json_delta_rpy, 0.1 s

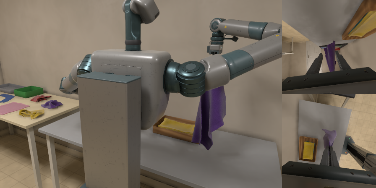R 480 -258 1320, 0 0 -100, -100 0 0, 4. L 477 133 1011, 0 -93 -37, 100 1 -4, 55. Base. Camera -666 -417 1532, 85 45 -28, 47 -88 1

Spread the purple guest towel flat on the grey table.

{"right": {"position": {"x": -4.3, "y": 18.3, "z": 2.5}}, "left": {"position": {"x": -2.3, "y": -3.6, "z": -2.0}, "rotation": {"roll": -1.4, "pitch": -0.4, "yaw": 0.0}}}
